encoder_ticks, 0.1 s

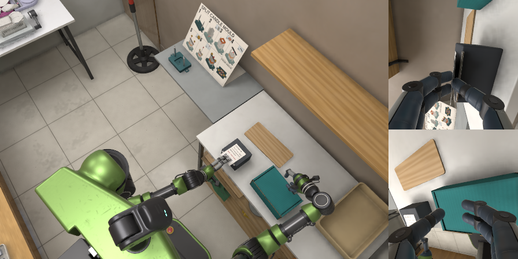R joints 13 27 84 64 -92 112, 665 -200 962, 16 38 -91, -32 -85 -42, 26, tips 0 -22 145, 12 21 147, -12 21 147. L joints -21 -16 110 -12 -49 16, 557 91 886, 99 -15 -7, -7 1 -100, 0, tips 0 5 145, 12 -8 146, -12 -7 147. Torso joints 617. Base. Camera 74 -147 2271, 32 31 -90, 70 -71 1
2201,2360,3009,2771,996,3321,26,0,-22,145,12,21,147,-12,21,147,1814,1867,3297,1915,1491,2232,0,0,5,145,12,-8,146,-12,-7,147,617,0,0,2048

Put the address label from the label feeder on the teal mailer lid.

2201,2359,3010,2772,996,3321,27,0,-22,145,12,21,147,-12,21,147,1809,1870,3365,1922,1420,2220,0,0,-5,140,12,-2,143,-12,0,143,617,0,0,2048
